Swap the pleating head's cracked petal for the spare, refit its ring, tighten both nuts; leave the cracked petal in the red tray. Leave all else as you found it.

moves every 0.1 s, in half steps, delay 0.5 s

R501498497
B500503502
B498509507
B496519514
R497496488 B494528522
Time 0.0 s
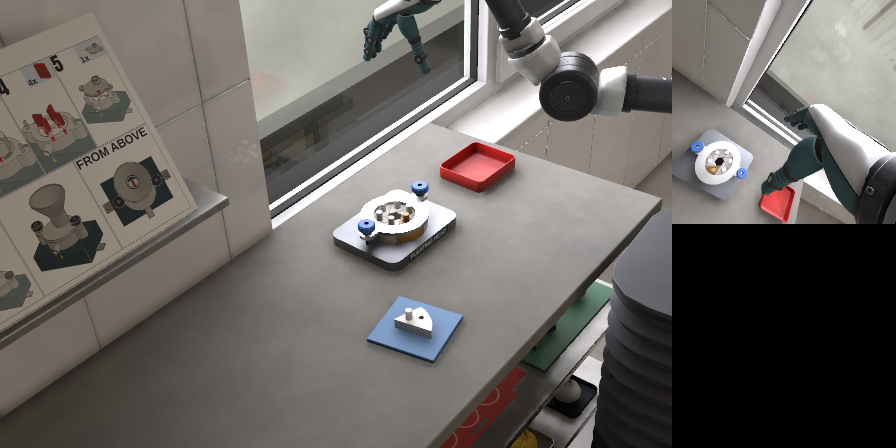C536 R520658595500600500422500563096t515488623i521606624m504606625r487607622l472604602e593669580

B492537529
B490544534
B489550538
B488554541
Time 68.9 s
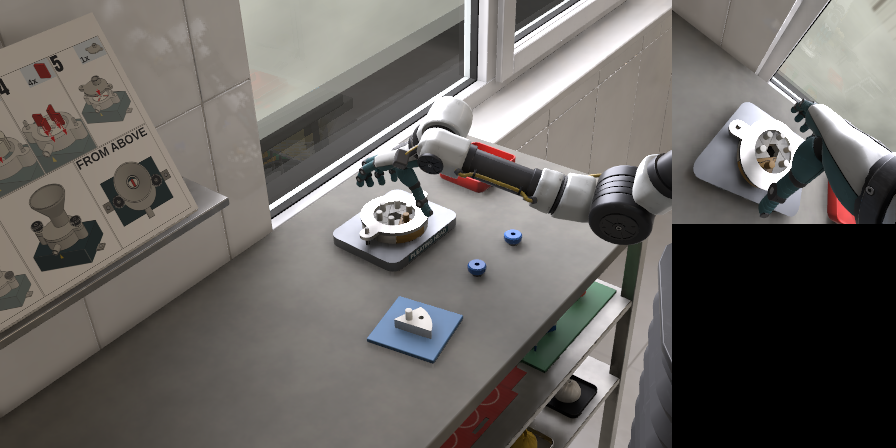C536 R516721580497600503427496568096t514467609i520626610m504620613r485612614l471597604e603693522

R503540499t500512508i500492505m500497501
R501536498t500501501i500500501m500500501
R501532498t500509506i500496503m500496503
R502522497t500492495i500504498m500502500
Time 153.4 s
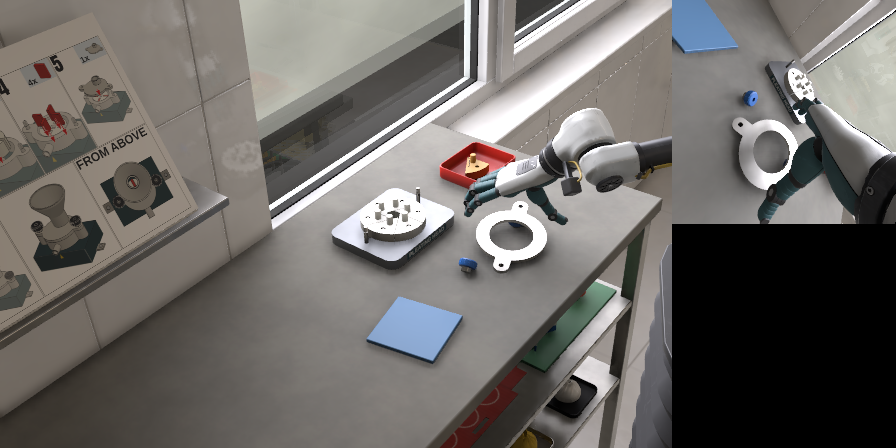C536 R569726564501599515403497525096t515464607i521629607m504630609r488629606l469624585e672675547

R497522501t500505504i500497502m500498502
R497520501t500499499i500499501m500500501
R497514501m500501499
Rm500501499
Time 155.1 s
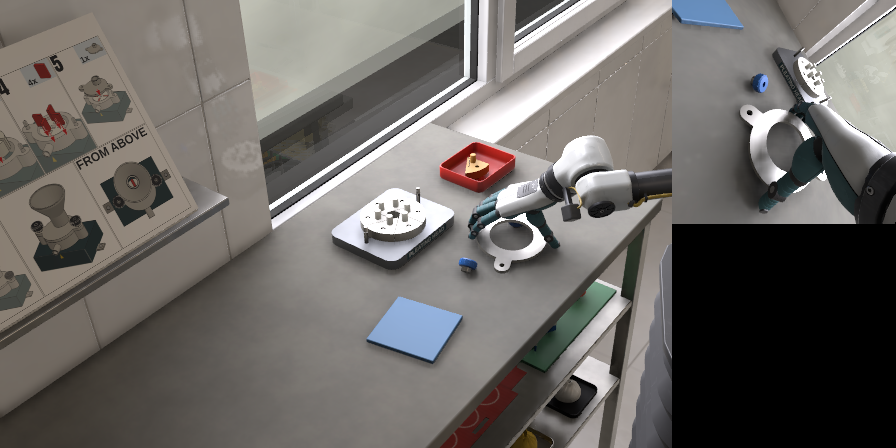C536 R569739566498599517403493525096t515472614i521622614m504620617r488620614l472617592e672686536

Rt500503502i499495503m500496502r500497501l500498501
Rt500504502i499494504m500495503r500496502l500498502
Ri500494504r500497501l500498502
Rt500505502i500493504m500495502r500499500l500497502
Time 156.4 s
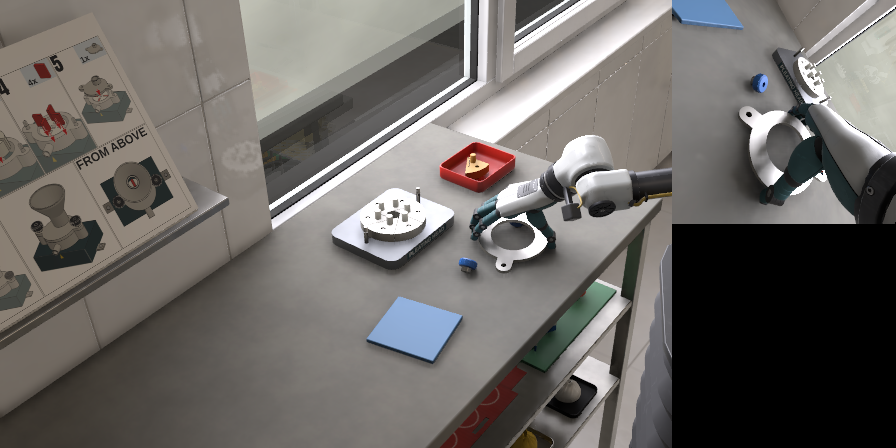C536 R569739566497599517403493525096t515479618i521617618m504617619r487614618l473605602e672686536

hold
R499500497
R499498497
R498496499
R498494499t499530507r502493502
R498492499
R498490499
R497488498
Rt497530506m501487502
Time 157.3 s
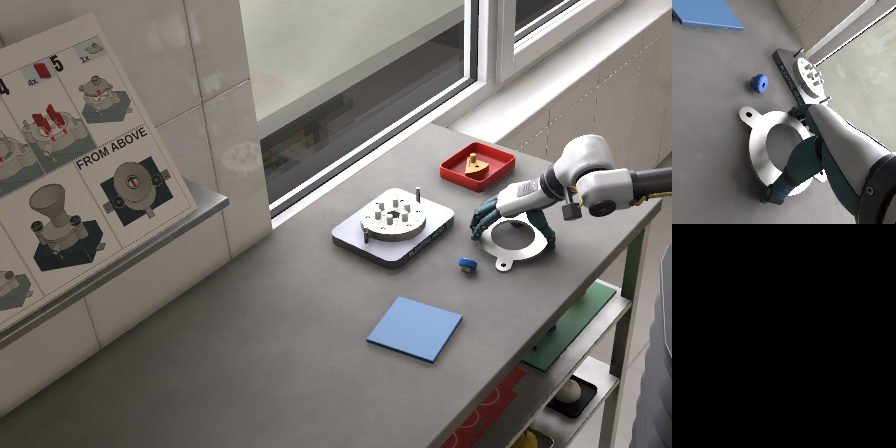C536 R569739566497599516403493525096t516480618i521616619m503616620r487613618l473603603e672686536

hold
hold
R499488497
R499484497497500501500
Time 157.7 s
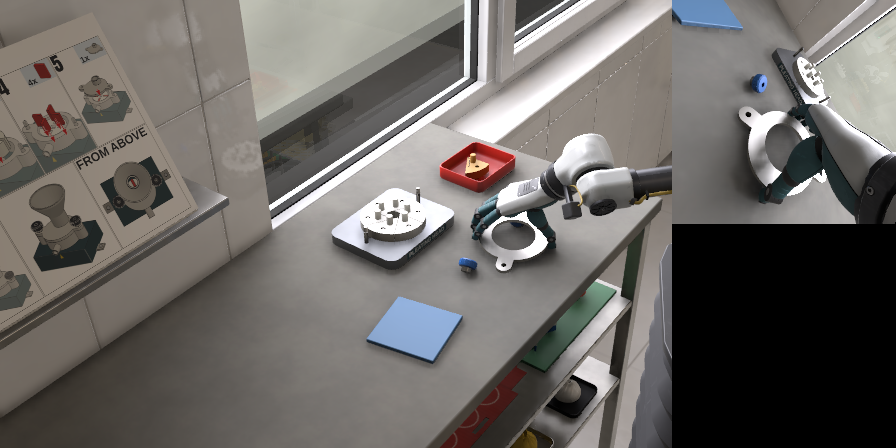C536 R570739567498599516403494525096t517479618i521616619m504616621r487613618l473603603e672685537

R498480499489502503500t495529506r502492503
R497482501483506506500
R498480499480508507500
R498484499483506506500t496528506r502490503
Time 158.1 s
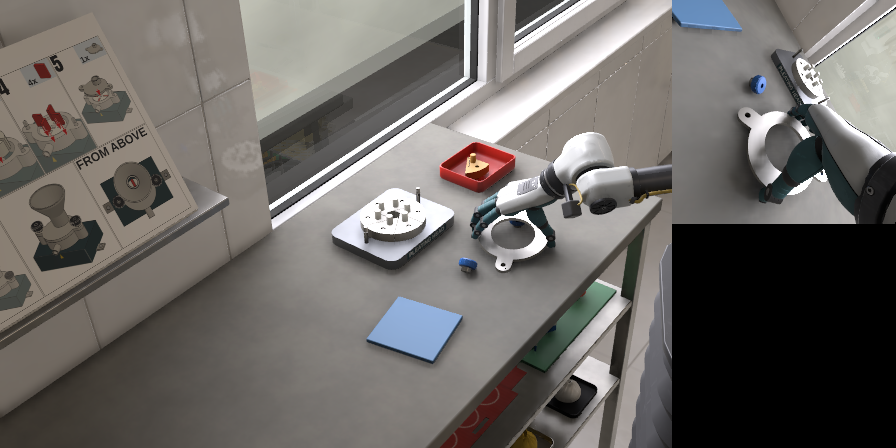C536 R569738566498599516403493525096t517479618i522616619m504616620r487613618l473603603e672685537

R498488499488504505500
R498492499494502503500
hold
hold
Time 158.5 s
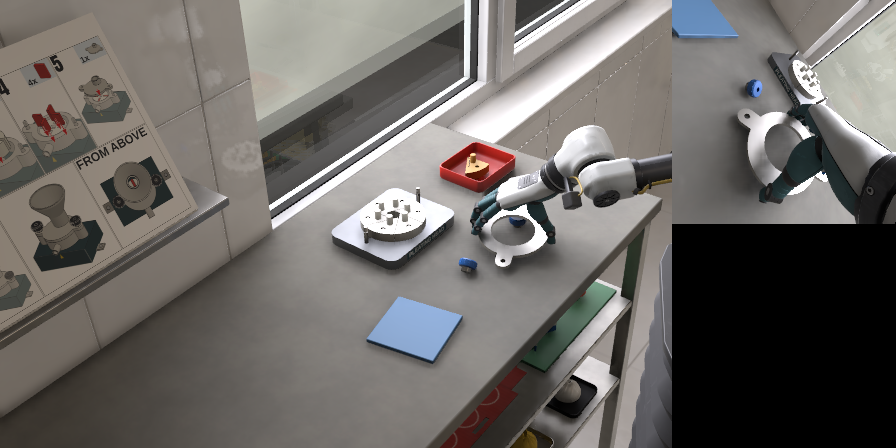C536 R569736566496599510404493527096t516480619i522616619m504616620r487613618l473603603e673679543

Ri497478507r503489503
hold
hold
hold
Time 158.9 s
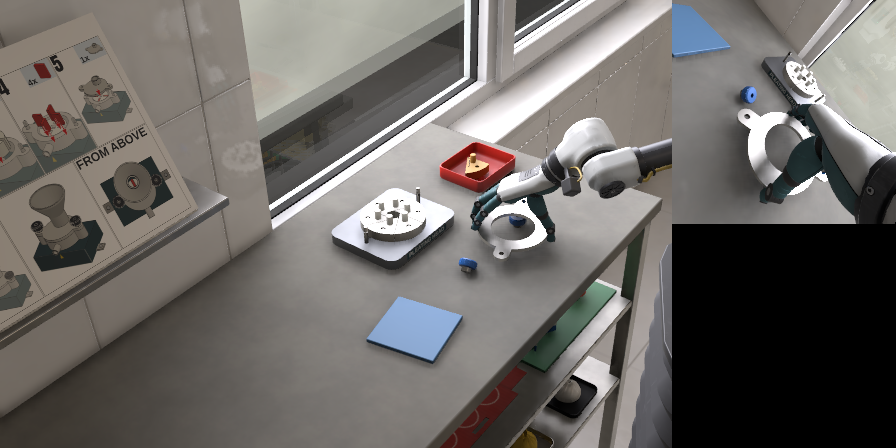C536 R569734566493600501405493531096t515479619i522616619m504616620r487613618l473603603e674672548

R488472500500504500500
R474452505500508500500
R444438513499512502500
R421442521497514501500
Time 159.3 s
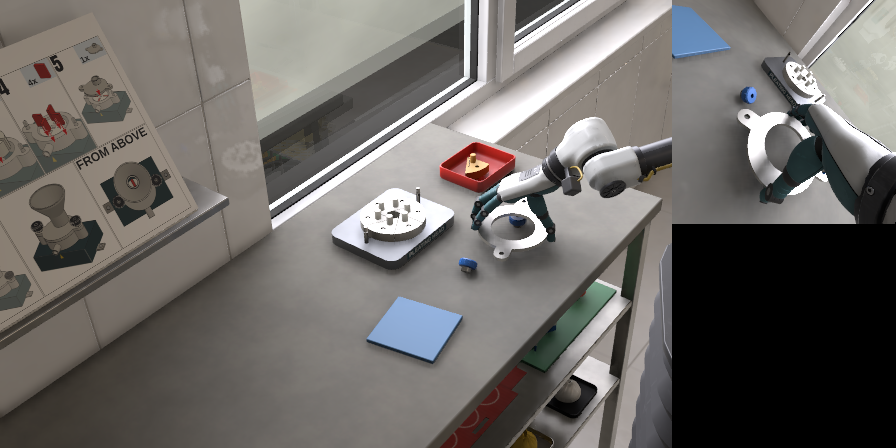C536 R569734566492600501405492531096t515479618i522616619m504616620r487613618l472603603e674672549

R403448524499514502500t496527506i497478506m501487502r503488504
R395458525500514500500
R389468528499516502500
R383472529499516502500r503487504
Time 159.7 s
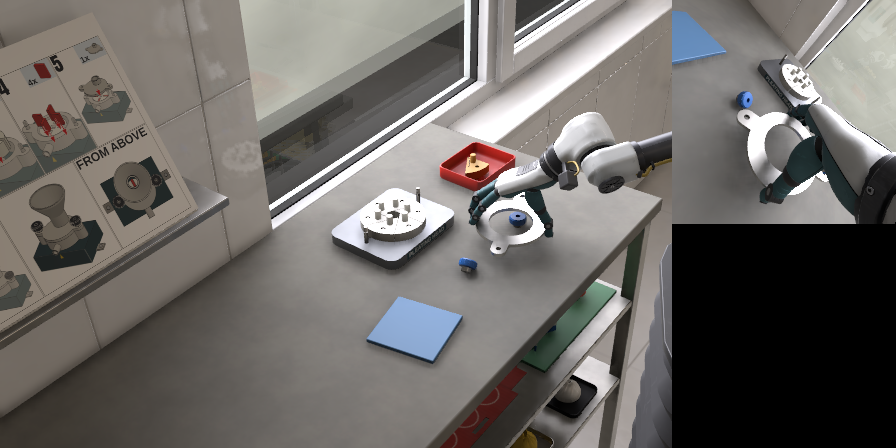C536 R567730567492600501406492533096t515479618i522616619m504616620r487613618l472603603e673670551

R382482531499516502500
R385490530499516502500
R396502527501516503500r503486504
R418514522501514503500
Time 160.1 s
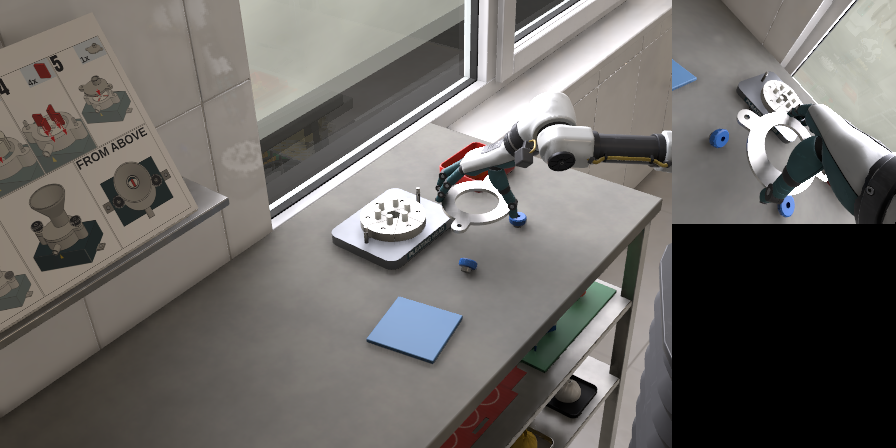C536 R550721572492600500410493543096t515479618i521615619m504616620r487613619l472603603e653688543

R448522514501510503500
R474522508
R493516505503504502500
R502510501
